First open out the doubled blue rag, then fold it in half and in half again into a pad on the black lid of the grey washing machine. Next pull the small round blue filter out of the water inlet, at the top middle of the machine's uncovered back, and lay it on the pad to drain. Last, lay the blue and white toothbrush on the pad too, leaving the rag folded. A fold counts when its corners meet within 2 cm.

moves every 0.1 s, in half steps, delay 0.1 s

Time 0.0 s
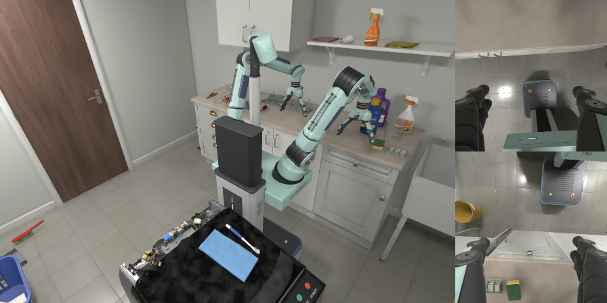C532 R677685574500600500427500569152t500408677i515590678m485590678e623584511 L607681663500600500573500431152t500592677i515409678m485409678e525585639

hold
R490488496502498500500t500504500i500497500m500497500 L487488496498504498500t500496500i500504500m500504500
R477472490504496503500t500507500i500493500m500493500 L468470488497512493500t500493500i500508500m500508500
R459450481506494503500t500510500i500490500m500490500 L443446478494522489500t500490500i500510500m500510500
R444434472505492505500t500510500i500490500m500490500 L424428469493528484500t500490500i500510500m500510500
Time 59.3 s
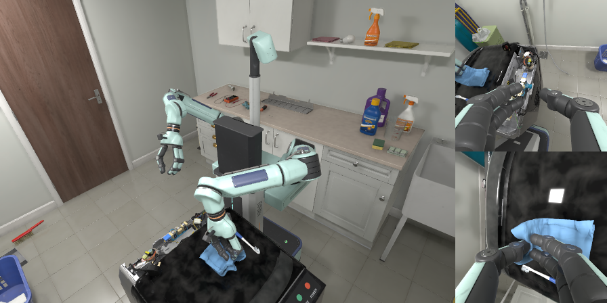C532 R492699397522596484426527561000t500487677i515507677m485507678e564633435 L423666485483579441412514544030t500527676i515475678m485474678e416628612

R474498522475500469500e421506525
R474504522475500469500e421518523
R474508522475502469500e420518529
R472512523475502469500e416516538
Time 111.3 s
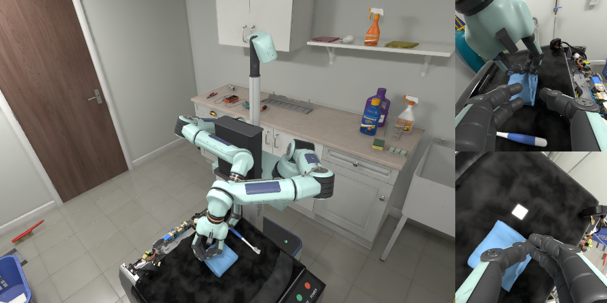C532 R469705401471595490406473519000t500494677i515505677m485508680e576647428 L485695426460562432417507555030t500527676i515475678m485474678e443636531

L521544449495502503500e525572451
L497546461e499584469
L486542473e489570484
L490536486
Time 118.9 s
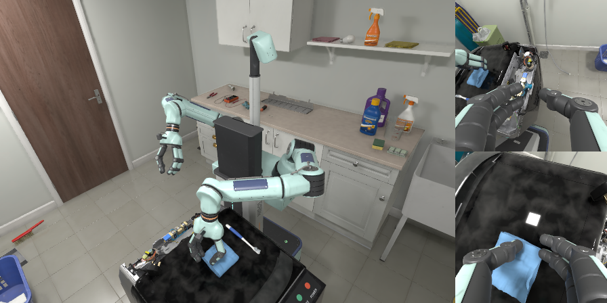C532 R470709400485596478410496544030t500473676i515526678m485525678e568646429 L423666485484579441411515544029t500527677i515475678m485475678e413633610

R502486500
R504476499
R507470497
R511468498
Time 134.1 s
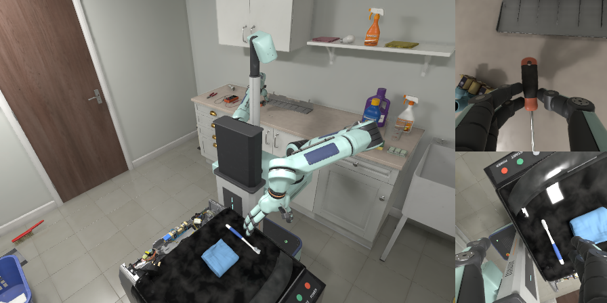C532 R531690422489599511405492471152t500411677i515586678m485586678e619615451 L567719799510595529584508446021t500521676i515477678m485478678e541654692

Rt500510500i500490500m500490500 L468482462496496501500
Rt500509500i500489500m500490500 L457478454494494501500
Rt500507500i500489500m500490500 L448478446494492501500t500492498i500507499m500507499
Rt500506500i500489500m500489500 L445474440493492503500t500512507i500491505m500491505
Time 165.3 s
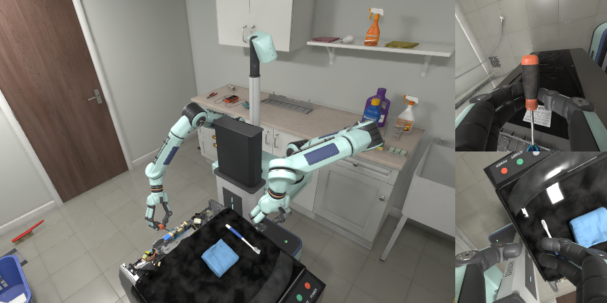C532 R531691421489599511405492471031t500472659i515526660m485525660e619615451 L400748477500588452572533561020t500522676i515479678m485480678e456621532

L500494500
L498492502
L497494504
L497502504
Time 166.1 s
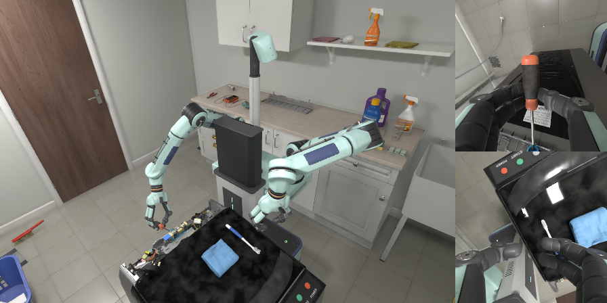C532 R531691421489599511405492471031t500472659i515526660m485525660e619615451 L399748477500588452572533561020t500522676i515479678m485480678e455621532

L500494500
L498492502
L497494504
L497502504
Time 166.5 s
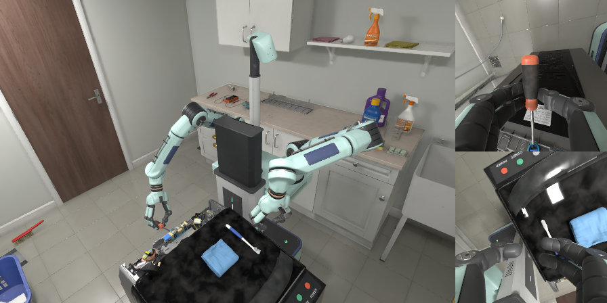C532 R531691421489599511405492471031t500472659i515526660m485525660e619615451 L399746478500588452572533561020t500522676i515479678m485480678e456620532

L500508502
L502506498
hold
L500496498
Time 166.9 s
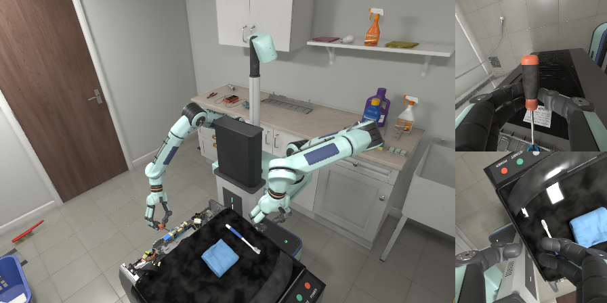C532 R531691421489599511405492471031t500472659i515526660m485525660e619615451 L399748478500588452572533561020t500522676i515479678m485480678e455621532

L500494502
L497492504
L497494504
L498502502
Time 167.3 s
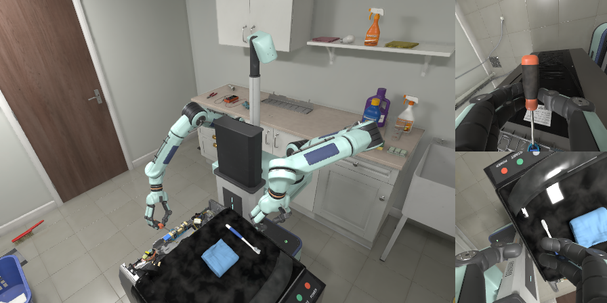C532 R531691421489599511405492471031t500472659i515526660m485525660e619615451 L399746478500588452572533561020t500522676i515479678m485480678e456620532

L500508500
L500508500
hold
hold
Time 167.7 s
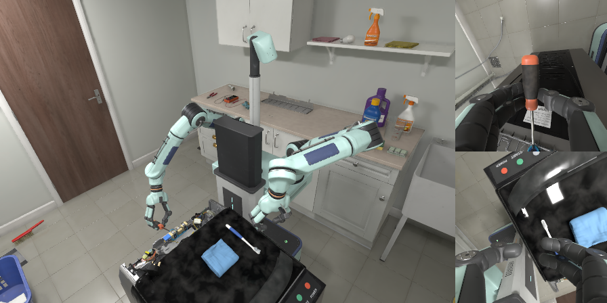C532 R531691421489599511405492471031t500472659i515526660m485525660e619615451 L399748478500588452572533561020t500522676i515479678m485480678e455621532

hold
L502498500
L502498498
L502494498
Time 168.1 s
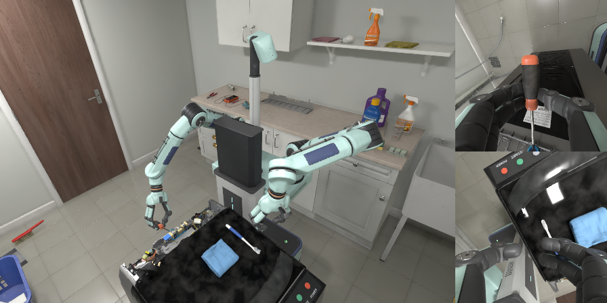C532 R531691421489599511405492471031t500472659i515526660m485525660e619615451 L399748478500588452572533561020t500522676i515479678m485480678e455621532

L500492500
L497492504
L497496504
L498502502
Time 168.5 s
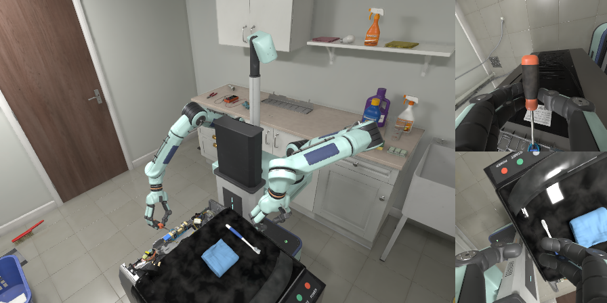C532 R531691421489599511405492471031t500472659i515526660m485525660e619615451 L399747478500588452572533561020t500522676i515479678m485480678e455620532

L500508500
hold
L502502498
L502496500
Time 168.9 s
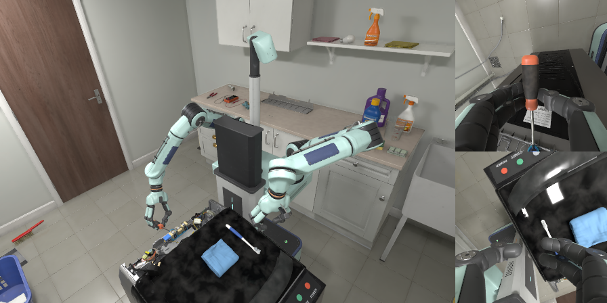C532 R531691421489599511405492471031t500472659i515526660m485525660e619615451 L399748478500588452572533561020t500522676i515479678m485480678e455621532

L500494500
L498492502
L497494504
L497500504
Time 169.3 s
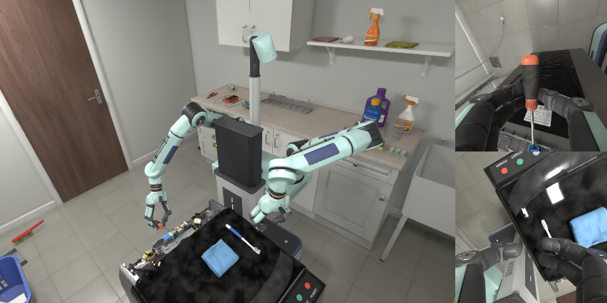C532 R531691421489599511405492471031t500472659i515526660m485525660e619615451 L399747478500588452572533561020t500522676i515479678m485480678e455621532

L498508502
hold
L500502500
hold
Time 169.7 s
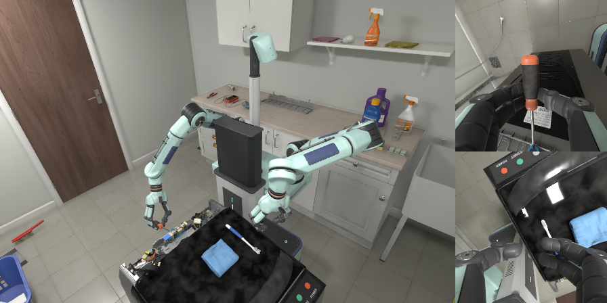C532 R531691421489599511405492471031t500472659i515526660m485525660e619615451 L398748478500588452572533561020t500522676i515479678m485480678e455621532

hold
L502500498
L505498497
L504496499
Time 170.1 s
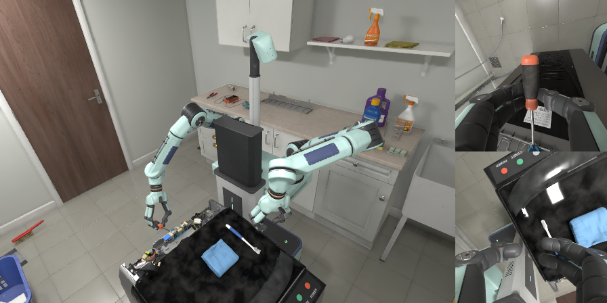C532 R531691421489599511405492471031t500472659i515526660m485525660e619615451 L399748478500588452572533561020t500522676i515479678m485480678e455621532

L500492500
L498492502
L498494502
L500502502
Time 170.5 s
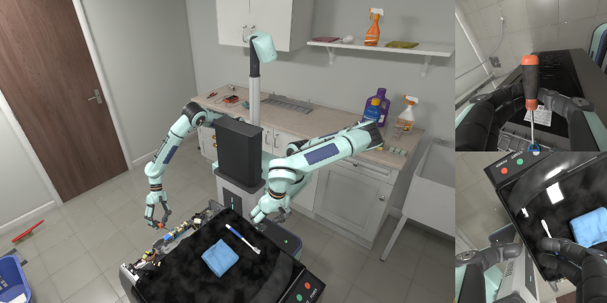C532 R531691421489599511405492471031t500472659i515526660m485525660e619615451 L399746478500588452572533561020t500522676i515479678m485480678e455620532

L500508502
L500508500
L502502498
L502496498
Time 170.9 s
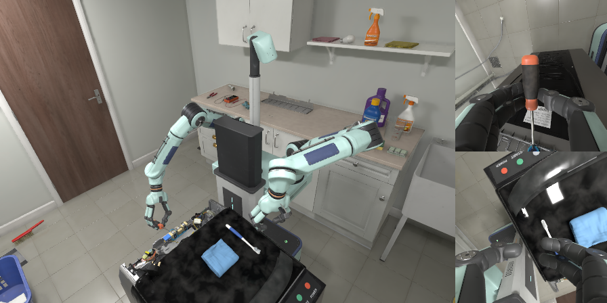C532 R531691421489599511405492471031t500472659i515526660m485525660e619615451 L399748478500588452572533561020t500522676i515479678m485480678e455621532

L500492500
L497492504
L497494504
L498502502e503504494
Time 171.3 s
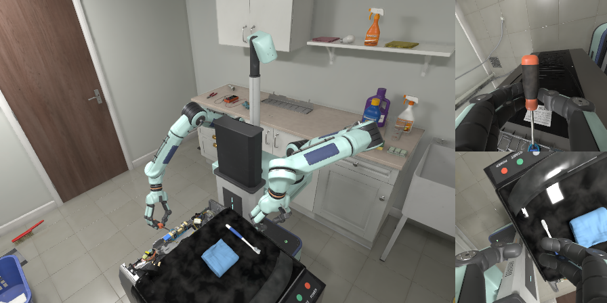C532 R531691421489599511405492471031t500472659i515526660m485525660e619615451 L398746478500588452572533561020t500522676i515479678m485480678e455620532

L500508500e506510489
hold
L500502502
hold
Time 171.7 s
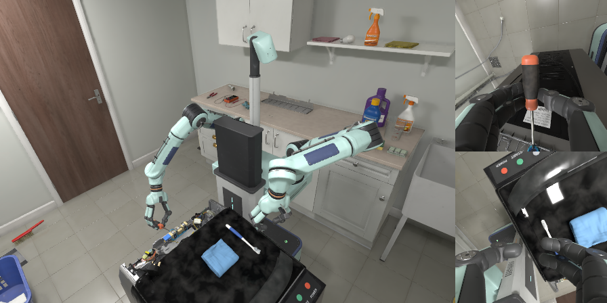C532 R531691421489599511405492471031t500472659i515526660m485525660e619615452 L399748478500588452572533561020t500522676i515479678m485480678e456622531

hold
hold
L503498494
L503498492e497496504
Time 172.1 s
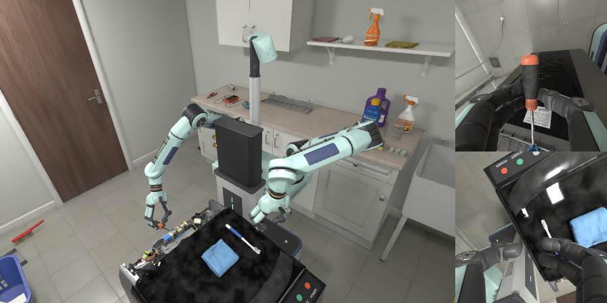C532 R531691421489599511405492471031t500472659i515526660m485525660e619615452 L398748479500588452572533561020t500522676i515479678m485480678e456622531

L503496494e497494508
L502494500
L501494504
L497494504
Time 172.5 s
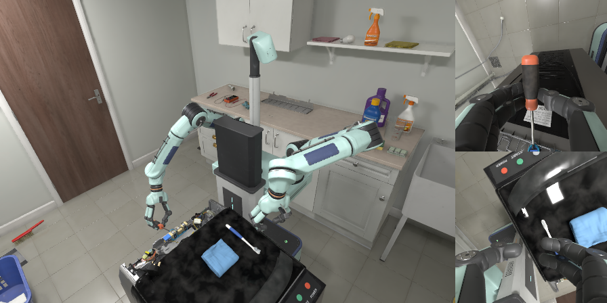C532 R531691421489599511405492471031t500472659i515526660m485525660e619615452 L399747478500588452572533561020t500522676i515479678m485480678e456621532

L496502501
L496508499
hold
hold
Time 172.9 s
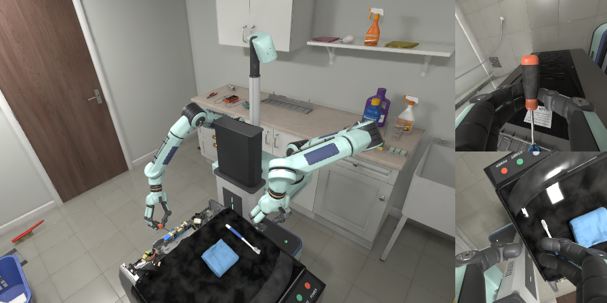C532 R531691421489599511405492471031t500472659i515526660m485525660e619615452 L398748478500588452572533561020t500522676i515479678m485480678e455621532

hold
L502500500
L502498498
L502496498
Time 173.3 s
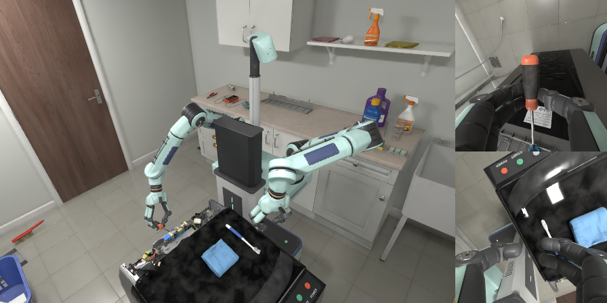C532 R531691421489599511405492471031t500472659i515526660m485525660e619615452 L398748478500588452572533561020t500522676i515479678m485480678e455622532

L502494502
L499494504
L497494504
L498500502
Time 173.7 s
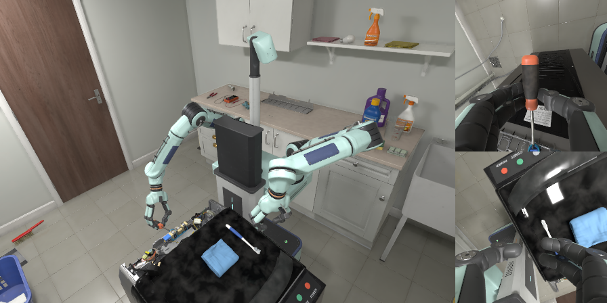C532 R531690421489599511405492471031t500472659i515526660m485525660e619615452 L398747478500588452572533561020t500522676i515479678m485480678e455621532

L498506500
L498508500
hold
hold
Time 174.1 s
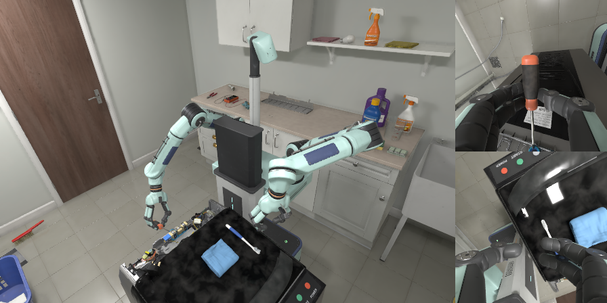C532 R531691421489599511405492471031t500472659i515526660m485525660e619615452 L398748478500588452572533561020t500522676i515479678m485480678e455622532

hold
L505498497
L507498495
L505496497
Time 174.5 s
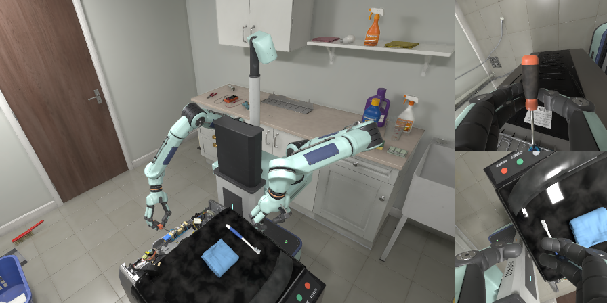C532 R531691421489599511405492471031t500472659i515526660m485525660e619615452 L399748478500588452572533561020t500522676i515479678m485480678e455622532

L502494502
L499492504
L497494504
L498502502
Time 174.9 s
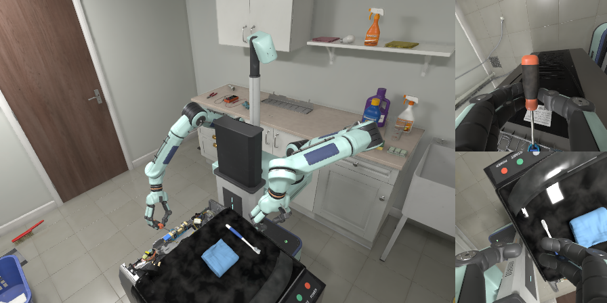C532 R531690421489599511405492471031t500472659i515526660m485525660e619615452 L399747478500588452572533561020t500522676i515479678m485480678e456621532

L498508500
hold
L500502498
hold
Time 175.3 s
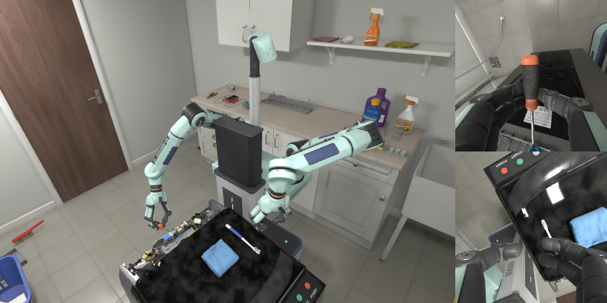C532 R531691421489599511405492471031t500472659i515526660m485525660e619615452 L398748478500588452572533561020t500522676i515479678m485480678e455621532

hold
L500498500
hold
hold
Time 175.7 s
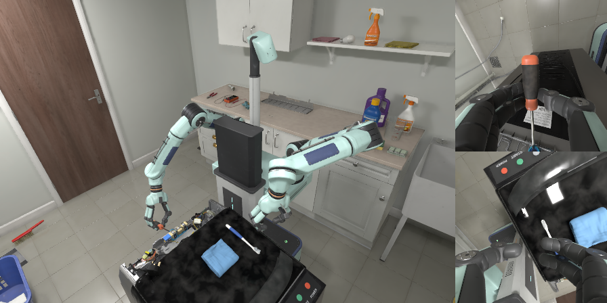C532 R531691421489599511405492471031t500472659i515526660m485525660e619615452 L399748478500588452572533561020t500522676i515479678m485480678e455622532

hold
L502500498
L504498499
L504496499
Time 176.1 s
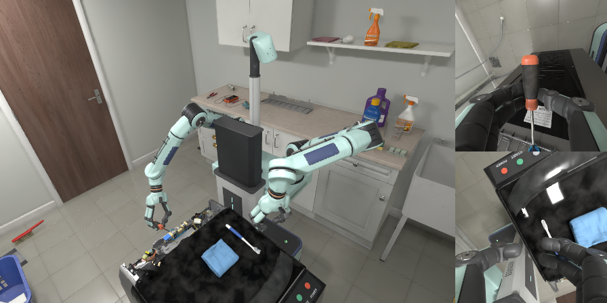C532 R531690421489599511405492471031t500472659i515526660m485525660e619615452 L399748477500588452572533561020t500522676i515479678m485480678e455621532

L502494500
L500496502
L497496504
L497498504
